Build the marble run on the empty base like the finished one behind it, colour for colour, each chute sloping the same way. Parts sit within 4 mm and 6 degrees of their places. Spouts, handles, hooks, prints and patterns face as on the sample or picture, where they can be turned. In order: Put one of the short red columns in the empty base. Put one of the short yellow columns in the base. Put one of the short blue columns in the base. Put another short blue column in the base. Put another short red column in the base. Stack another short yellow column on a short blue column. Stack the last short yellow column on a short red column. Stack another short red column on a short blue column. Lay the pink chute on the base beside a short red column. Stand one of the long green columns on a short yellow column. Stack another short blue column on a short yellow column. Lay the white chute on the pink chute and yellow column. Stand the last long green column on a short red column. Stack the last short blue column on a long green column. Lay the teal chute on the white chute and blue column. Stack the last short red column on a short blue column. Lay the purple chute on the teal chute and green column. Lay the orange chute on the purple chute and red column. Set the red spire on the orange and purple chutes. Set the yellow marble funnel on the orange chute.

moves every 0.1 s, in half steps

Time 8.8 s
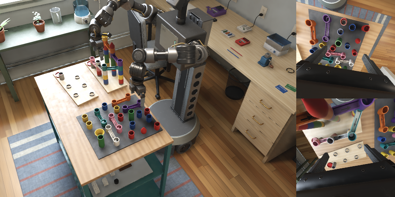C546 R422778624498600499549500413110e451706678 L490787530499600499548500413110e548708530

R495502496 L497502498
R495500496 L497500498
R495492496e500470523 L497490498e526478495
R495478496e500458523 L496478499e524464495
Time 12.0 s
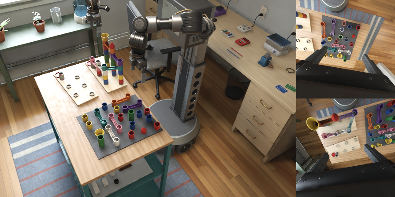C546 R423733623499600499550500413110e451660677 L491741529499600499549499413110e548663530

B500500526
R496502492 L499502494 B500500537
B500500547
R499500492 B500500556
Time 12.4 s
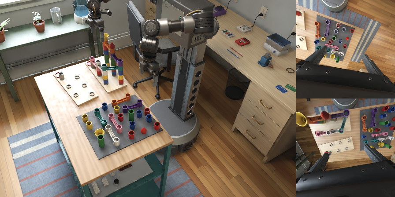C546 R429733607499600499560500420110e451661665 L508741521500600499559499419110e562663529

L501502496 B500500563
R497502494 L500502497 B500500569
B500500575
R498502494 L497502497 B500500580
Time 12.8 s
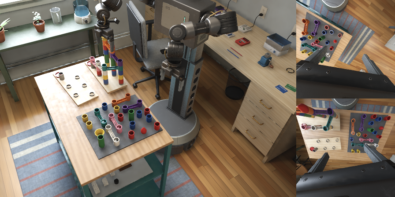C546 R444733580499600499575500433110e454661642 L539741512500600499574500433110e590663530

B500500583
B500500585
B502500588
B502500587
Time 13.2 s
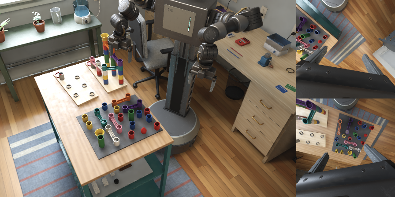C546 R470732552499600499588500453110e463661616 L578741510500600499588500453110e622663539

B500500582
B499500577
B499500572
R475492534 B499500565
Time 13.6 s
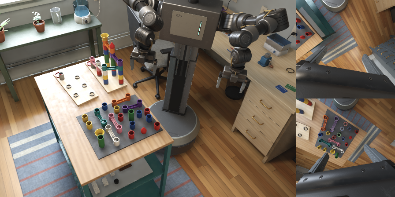C546 R501733528498600500596502474110e471659597 L615744511499600501596501473110e648661556

R466492542 B499500557
R469500530 B499500548
L484496501 B500500539
R501510486 B500500530
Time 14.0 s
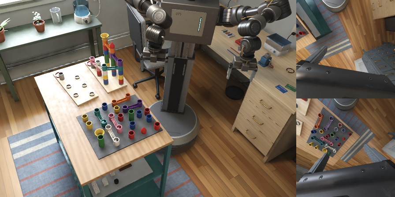C546 R513732528500600498599499486110e479658585 L629740525501600498599499485110e663660569

L514516478 B500500520
R514508486 B501500509
R502502498 L502506496 B508500502
B519500500
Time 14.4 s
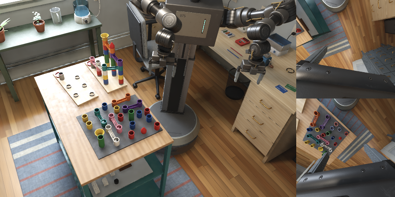C546 R522732522499600499599501489110e483659581 L638742522499600499599501489110e667660572

B534500499
B546500498
B555500499
B559500500
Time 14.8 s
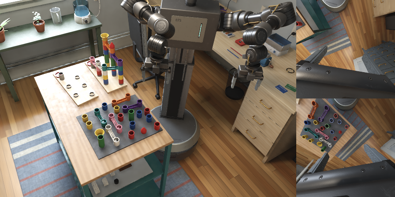C546 R513732504501600498599499489110e480658564 L630741504501600499599499488110e664660554

L516512484 B557500500
B552500500
B543500500
B531499494
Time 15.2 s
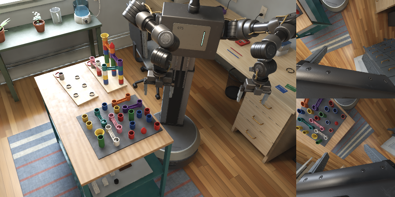C546 R514732483499600499599501489110e480659541 L630741483500600499599500488110e663661533

B515499496
hold
hold
hold
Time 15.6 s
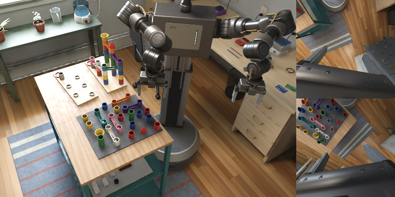C546 R510733483501600498599499488110e485660536 L626741482501600499599499488110e662663527

hold
hold
hold
hold
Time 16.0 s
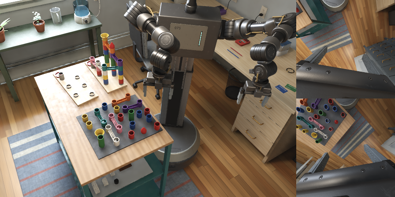C546 R514733482499600499599501489110e486660536 L630742481500600499599500488110e662663528

R482504496
hold
hold
R518500488
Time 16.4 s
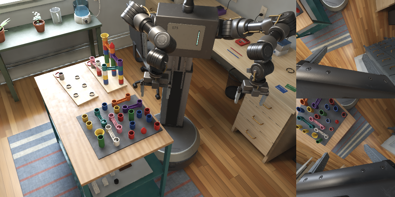C546 R513733482500600498599500489110e486660536 L629742481500600499599500488110e662663528

E488500
E463499
E429499
R492502496 L492500496 E395499
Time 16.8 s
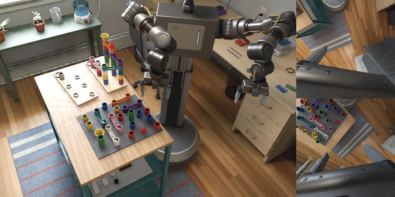C546 R512732482500600498599500489110e487661536 L628741481501600499599499488110e663663528

R501502494 E369498
E354498
R505504492 L504504494 E353498
E364498
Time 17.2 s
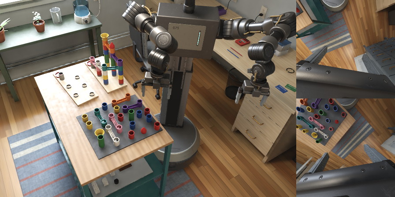C546 R513732481499600498599500489110e487660536 L629742481500600499599500488110e662663528

E388498
R494502494 E423499
L499502494
hold
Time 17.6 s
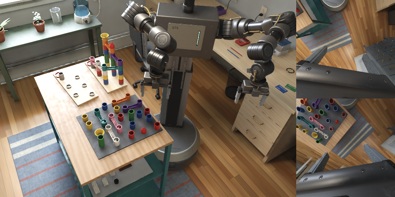C546 R512732482500600498599500489110e486661536 L629741481500600499599500488110e662663528

hold
hold
L497502496
hold
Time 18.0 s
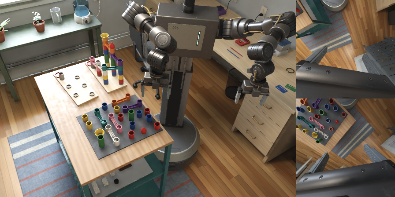C546 R512732481500600498599500489110e486661536 L629741481500600499599500488110e662663527

hold
R502514501503498499460
R506530510503496499460
R507556524503490499460
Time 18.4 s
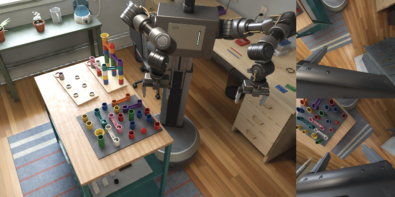C546 R513736484500600499600500491093e485661536 L629742481500600499599500488110e662663528

R509576534503486499460
R510594544503484499464
R511602547500484500500e439526499
R512606550500484500500e449530498
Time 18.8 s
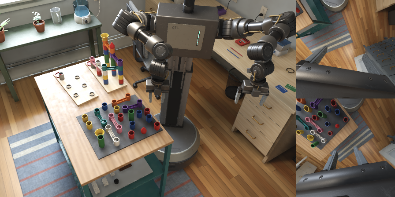C546 R515754493500600500600500502050e475668533 L628741481500600499599500488110e662663528

R514610551500482500500e458536493
R513610548501482498500e467544489
R512608545501484498500e475546487
R511610542501484498500e485548485
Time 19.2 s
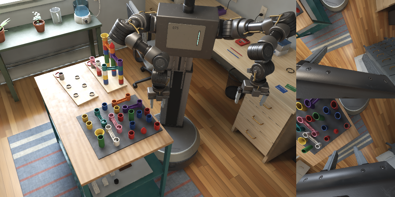C546 R518775503500600500599500513050e471679530 L629741481500600499599500488110e662663528

R511612542500484500500
R511612540500486500500
R511612540502486501500
R509614534502488501500
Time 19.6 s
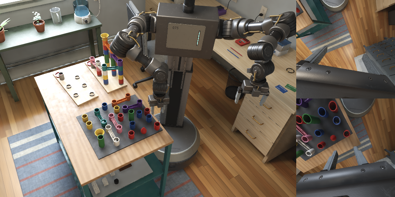C546 R520797512500600500597500524050e471693525 L629741481500600499599500488110e662663528

R509614530500488500500e500588487
R506614526500490500500e493606492
R505610521500492500500e491606500
R503592511e499580502
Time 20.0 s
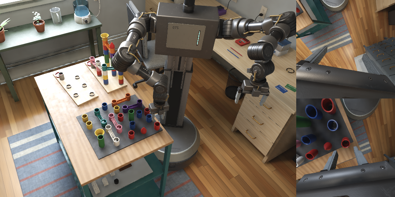C546 R521819517500600500595500530050e471715523 L629741481500600499599500488110e662663528

R502574505e501552503
R501548498e502524501
R501532498
hold
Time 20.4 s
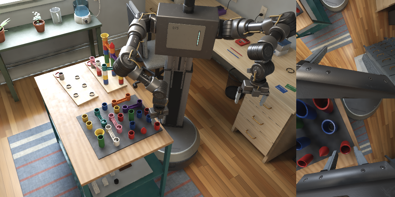C546 R521827518500600500595500530050e473723523 L629742481500600499599500488110e662663528

R499508497
hold
hold
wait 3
R501506494
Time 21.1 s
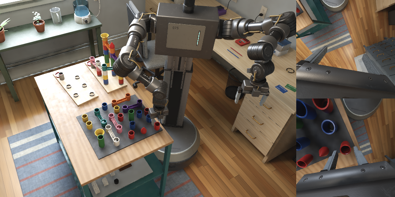C546 R521827518500600500595500530050e473724523 L629741481500600499599500488110e662663528

hold
R501506494
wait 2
R499504497
R498506499
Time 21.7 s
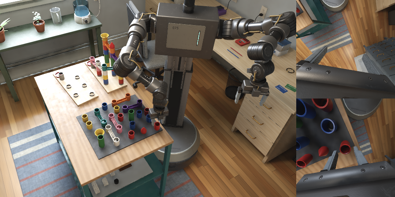C546 R522828517500600500595500530050e473724523 L629741481500600499599500488110e662663528

R497508501
R498512504501498498500e483514507
R499524502e482526508
R498538499e491536509
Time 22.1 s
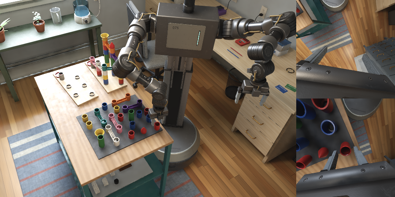C546 R521829518500600500595500531050e471727524 L629741481500600499599500488110e662663528

R499542497e502530505
R499538497e503520504
R501524498
hold
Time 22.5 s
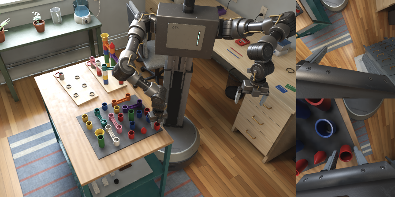C546 R521836518500600500595500531050e472733525 L629742481500600499599500488110e662663528

hold
hold
R497504496500502500460
R499504497500502500460
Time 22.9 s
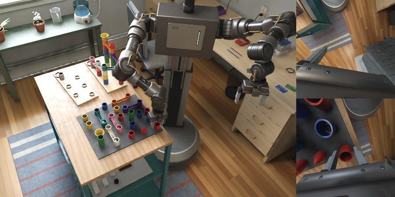C546 R521836518500600500595500530041e472733525 L629741481500600499599500488110e662663528

R499504497500500500460
R502504496500498500490
R500504496500500500490
R500504496500500500490
hold
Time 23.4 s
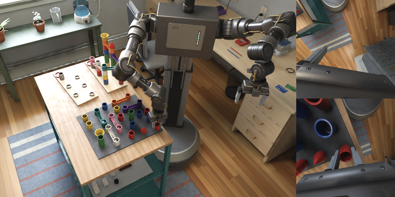C546 R521836518501600500595500530035e472733525 L629741481500600499599500488110e662663528

hold
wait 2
R499490497
R496474500
R486448506
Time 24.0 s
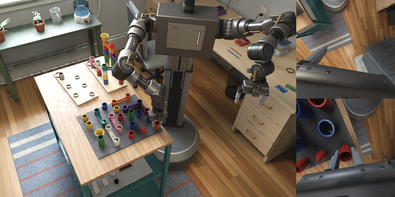C546 R521832519501600500595500531035e471731525 L629742481500600499599500488110e662663528

R469430515502500501500
R445424527e437426512
R426430540
R410444549
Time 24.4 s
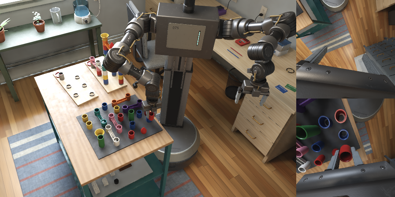C546 R509817525500600500595500530035e459719527 L629742481500600499599500488110e662663528

R404454553
R400464555
R400472555
R400478555e402468577
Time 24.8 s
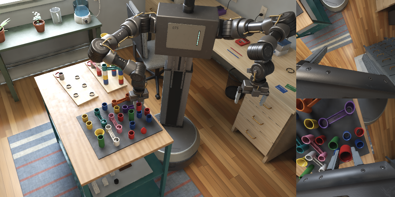C546 R489809537500600500595500530035e439713539 L629741481500600499599500488110e662663528

R397482556e403470588
R396484558
R394488559
R395490557
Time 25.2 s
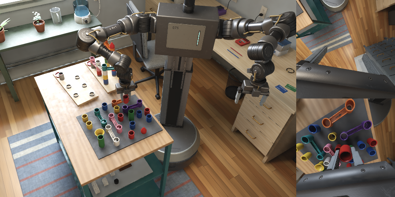C546 R469805549500600500595500530035e420709558 L629742481500600499599500488110e662663528

R395492557
R395496557
R396498558
R396500558
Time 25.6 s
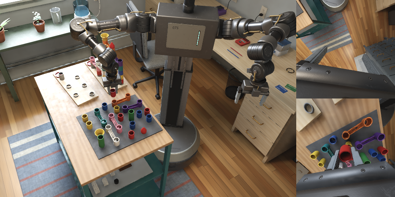C546 R448804561501600500595499531035e405710586 L629741481500600499599500488110e662663528

R394502559
R395504557
R396508558
R395510560
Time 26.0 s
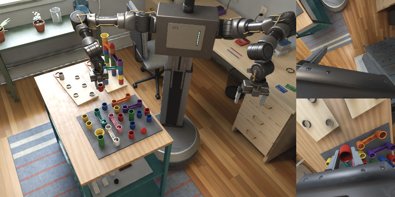C546 R428804573501600500595499531035e401714615 L628741481500600499599500488110e662663528

R395510560e514516644
R394512559e519498626 Le523486521
R395514557e518482605
R393518556
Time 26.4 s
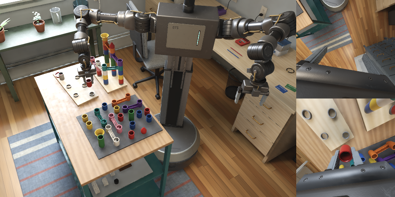C546 R407806585501600500595499530035e403715634 L629741481500600499599500488110e662663528

R394518554
R396524555
R396528558
R398536559
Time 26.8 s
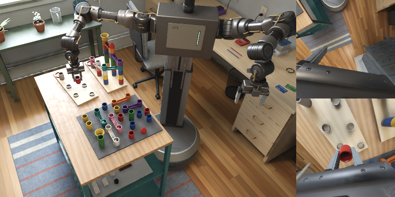C546 R386811597501600500595499530035e405713642 L629741481500600499599500488110e662663528

R401542554
R407552550e502508508 Le520490518
R418560542
R441564530
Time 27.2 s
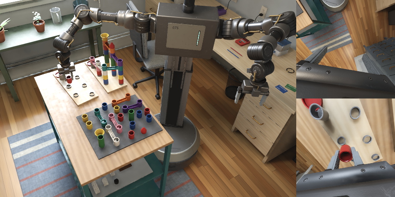C546 R369820607501600500595499530035e404715638 L628741481500600499599500488110e662663528

R465560518
R486546506
R496530500
R500516496
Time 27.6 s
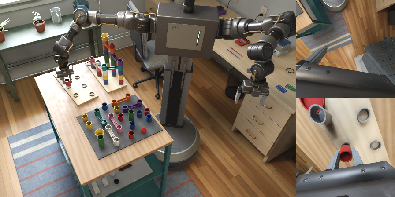C546 R366828609500600500595500530035e403717632 L629741481500600499599500488110e662663528

R502508496
hold
hold
hold
R498504499
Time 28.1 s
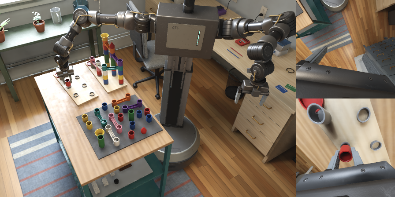C546 R366828609500600500595500530035e403717631 L628741481500600499599500488110e662663528

R497504501
R497508501e502490517
R498510499e502488513
R499514497
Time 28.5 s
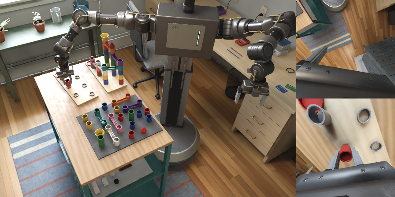C546 R366830609500600500595500530035e402716630 L629741481500600499599500488110e662663528

R497516496
R499514497
hold
hold
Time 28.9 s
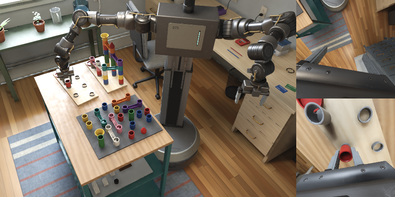C546 R365831609500600500595500530035e402717629 L629741481500600499599500488110e662663528

hold
R498514499
R498522499
R498528499
R499528497
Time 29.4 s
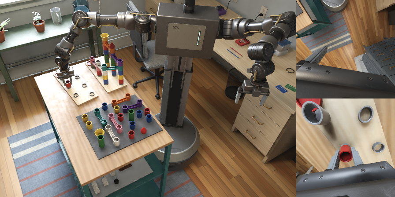C546 R366832609500600500595500530035e402717627 L629742481500600499599500488110e662663528

R499528497
R499526497
R499518497
R499510497
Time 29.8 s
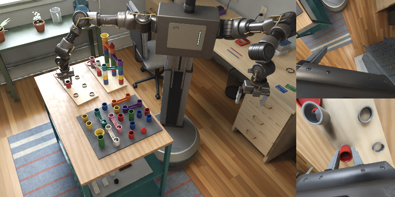C546 R366832609500600500595500530035e402717627 L629742481500600499599500488110e662663528

R499508497
hold
hold
hold
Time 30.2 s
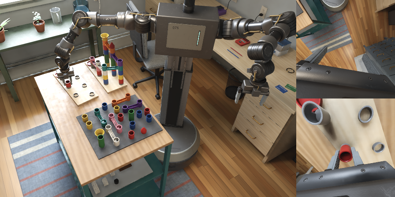C546 R366832609500600500595500530035e402717628 L629741481500600499599500488110e662663528

hold
R499508497502500501513
hold
hold
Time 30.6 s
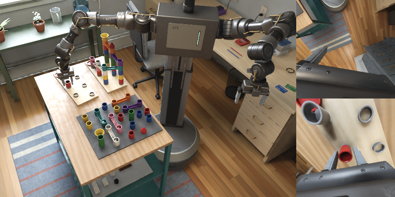C546 R366833609499600500595500530048e402717628 L629741481500600499599500488110e662663528

R498506499501500498500
hold
hold
hold
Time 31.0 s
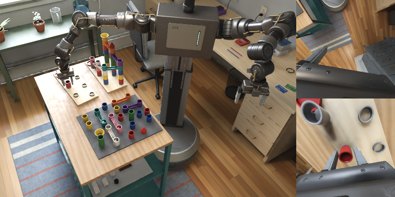C546 R366833609500600501595500530048e402717627 L629741481500600499599500488110e662663528

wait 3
R498502499
R498502499
hold
hold
R499492497
R499476497498500499500
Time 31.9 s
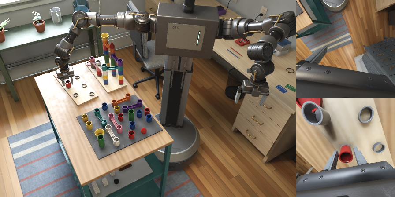C546 R365832609500600501595500530048e402717627 L628741481500600499599500488110e662663528

R501454494
R507438488e511466560 Le522490519
R519436465
R529442441
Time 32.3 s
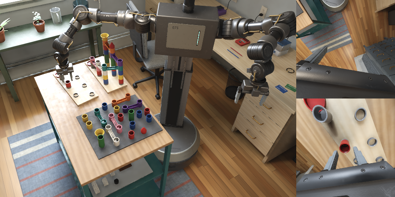C546 R367821607500600500595500530048e403713634 L628741481500600499599499488110e662663528

R540454417
R546468406
R552480399
R552488399
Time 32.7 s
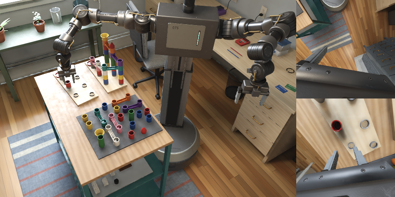C546 R376813589500600500595500530048e402713630 L629741481500600499599500488110e662663528

R553492397
R553498397
R553504397
R553510397
